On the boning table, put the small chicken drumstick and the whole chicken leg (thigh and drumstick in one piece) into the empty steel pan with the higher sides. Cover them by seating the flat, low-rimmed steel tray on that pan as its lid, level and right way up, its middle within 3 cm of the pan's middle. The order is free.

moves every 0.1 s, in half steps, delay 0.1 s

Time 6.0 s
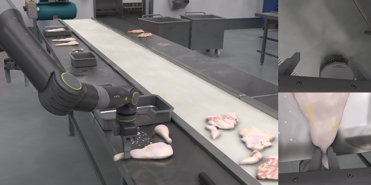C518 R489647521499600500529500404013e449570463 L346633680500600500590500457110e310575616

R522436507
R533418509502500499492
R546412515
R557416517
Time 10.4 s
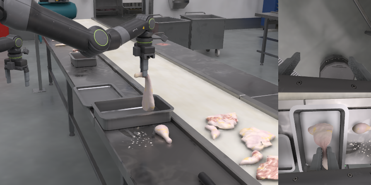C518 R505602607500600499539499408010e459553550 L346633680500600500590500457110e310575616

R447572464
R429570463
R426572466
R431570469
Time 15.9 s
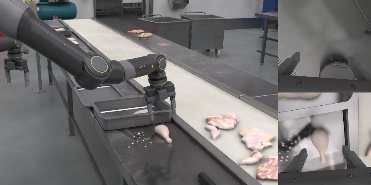C518 R524632568517599504595483525080e462570515 L346633680500600500590500457110e310575616

R494552499
R496536498
R496524498
R497510499
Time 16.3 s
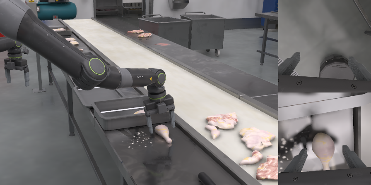C518 R523644568517599504595483525080e459572520 L346633680500600500590500457110e310575616

hold
hold
R496496498500500500463
hold
hold
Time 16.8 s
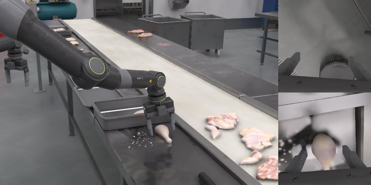C518 R523646568516599504595483525080e459572521 L346633680500600500590500457110e310575616

hold
hold
hold
R496494498
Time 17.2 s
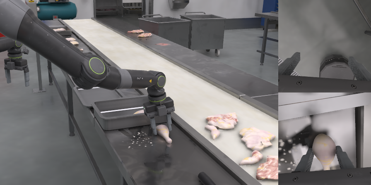C518 R523646568517599504595483525050e459571521 L346633680500600500590500457110e310575616

R496482498
R496466498502500499492
R496448498
R496434498
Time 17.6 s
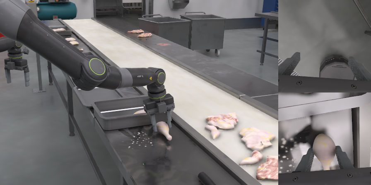C518 R523641568517598504595483525049e459572519 L346633680500600500590500457110e310575616

R497428499
R496432498
R496448498498500501504
R499464498
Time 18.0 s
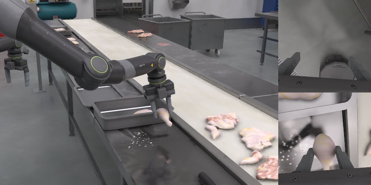C518 R523627568517598504595482525048e462569513 L346633680500600500590500457110e310575616

R497480499
hold
R496496498
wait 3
R482496512502506499500
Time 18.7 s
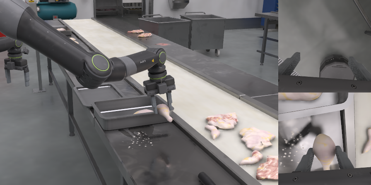C518 R523624568517599504595483525049e463568512 L346633680500600500590500457110e310575616

R463496527502512499500
R443496544500520500500
R428494558500528500500
R419494567500532500500
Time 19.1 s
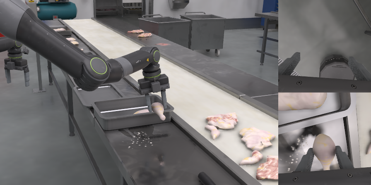C518 R517624574517598503597483516049e461571515 L346633680500600500590500457110e310575616

R417496566498532501500
R417494566500532500500
R417494566500532500500
R417494566500532500500
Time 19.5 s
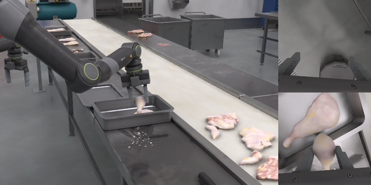C518 R499623589517598498598483492049e452577527 L346633680500600500590500457110e310575616

R415496567500532500500
R415500567500532500500
R422510563500530500500
R442540546500520500500
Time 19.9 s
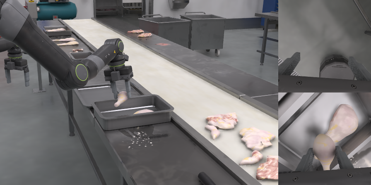C518 R481623605516598494593483468049e440580542 L346633680500600500590500457110e310575616

R466568525500512500500
R486572507
R497558499
R498546497503500501500
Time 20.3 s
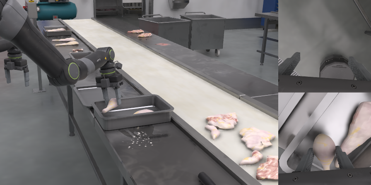C518 R472636612516598491589482457049e432580550 L346633680500600500590500457110e310575616

R498536497503500501517
R498518497
hold
hold
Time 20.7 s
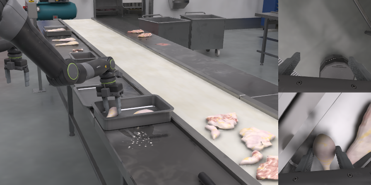C518 R472644612515599493589483457049e431581550 L346633680500600500590500457110e310575616

hold
hold
hold
hold
R498478497
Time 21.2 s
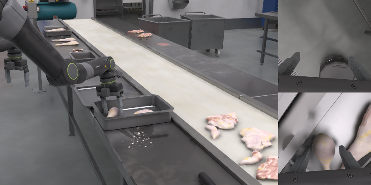C518 R472644612515599493589483457066e431581550 L346633680500600500590500457110e310575616

R498456497500502500500
R499438498503510501500
R497430499507520500500
R490438507511528502500
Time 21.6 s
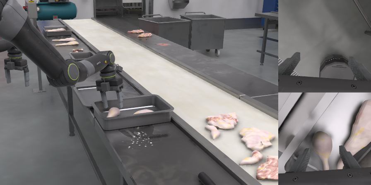C518 R472636612515599493587484454066e433581549 L346633680500600500590500457110e310575616

R485454513514534503462
R480464521514534503500
R475472524511532502500
R473478528513534501500
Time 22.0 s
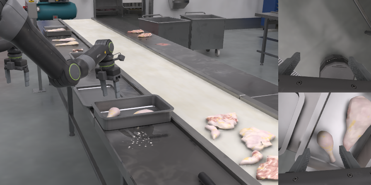C518 R470625615513599500574490433066e433581548 L346633680500600500590500457110e310575616

R470480530514534503500
R470482530514532503500
R470482530514532503500
R470482530514534503500
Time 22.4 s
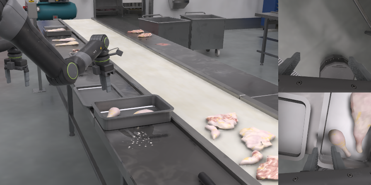C518 R464621622512599506554499416028e431580551 L346633680500600500590500457110e310575616

R471482532513534501500
R472482531513532501500
R470482530514532503500
R471482529514532503500
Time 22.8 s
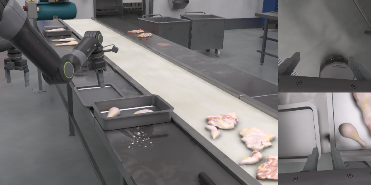C518 R458617630513598513531508405028e426580555 L346633680500600500590500457110e310575616

R471482529514532503500
R472482531514534500500
R472482531513534501500
R471482529514532503500
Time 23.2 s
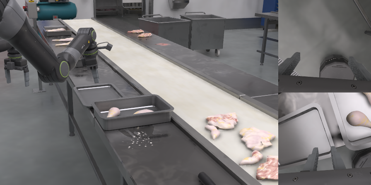C518 R452614637516597520505519402028e421580558 L346633680500600500590500457110e310575616

R471482529514532503500
R471480529514534503500
R474480530513534501500
R473482528513532501500
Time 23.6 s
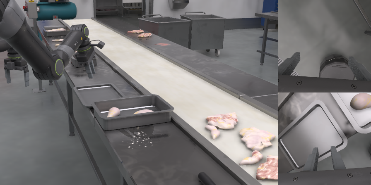C518 R446610644520595525480529406028e416579562 L346633680500600500590500457110e310575616

R473482528514532503500
R473482528516534502500
R473482528514534500500
R473482528513532501500
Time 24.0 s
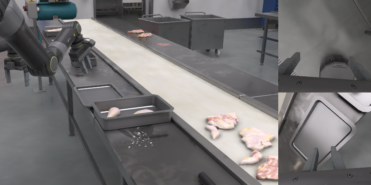C518 R440606651526592529456538418028e409576566 L346633680500600500590500457110e310575616

R473480528514532503500
R473482528514534503500
R473480528514534503500
R473480528514532503500
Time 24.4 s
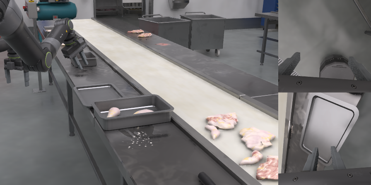C518 R434603658533590530437544437028e404573571 L346633680500600500590500457110e310575616

R475482527513532501500
R477484523513530501500
R479484519513526501500
R483486514510522500500
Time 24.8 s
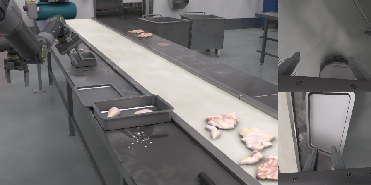C518 R428599665539587530423549459028e399567577 L346633680500600500590500457110e310575616

R488490511506516501500
R493492504504508502500
R499496498
hold
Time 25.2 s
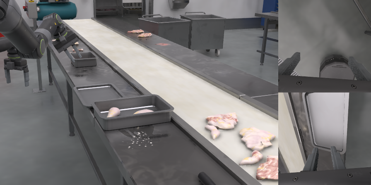C518 R425597668542586530418550471028e397563579 L346633680500600500590500457110e310575616

hold
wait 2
R503500493
hold
hold
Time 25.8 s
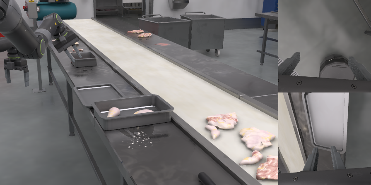C518 R426597668542586530418550471028e397563579 L346633680500600500590500457110e310575616

hold
R499500496 L499500496
R499510496e504502507 L499510496e504504507
R501524494e504518507 L499524496e504518507
R502536496e504528507 L501536497e504528507
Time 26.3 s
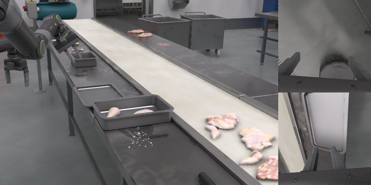C518 R426598668542586530418550471028e397564579 L346634680500600500590500457110e310576616

R501546497e503532505 L501544497e507530507
R501546497e503532505 L501544497e506530506
R499542496e503532505 L499540496e506530506
R501534494e503530505 L501534494e504530507
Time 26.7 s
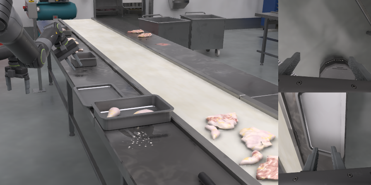C518 R426608668542586530418550471028e397573579 L346644680500600500590500457110e310584616

R501534494e504530507 L501534494e504530507
R501536497e504530507 L501536497e504530507
R501538497e504532507 L501536497e504532507
R501538497e503532505 L501536497e504532507
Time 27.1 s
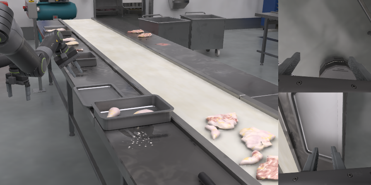C518 R426617668542586530418550471028e397582579 L346653680500600500590500457110e310593616

R499538496e503532505 L499538496e504532507
R501536494e503532505 L499536496e504532507
R501536494e503532505 L501536497e504532507
R501534497e504532507 L501534497e504532507
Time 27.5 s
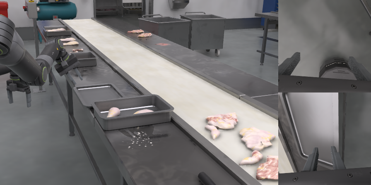C518 R426626668542586530418550471028e397591579 L346662680500600500590500457110e310602616

R501526497e503530508 L501526497e502534506
R499514496e504516507 L498512497e502520506
R499502496
hold
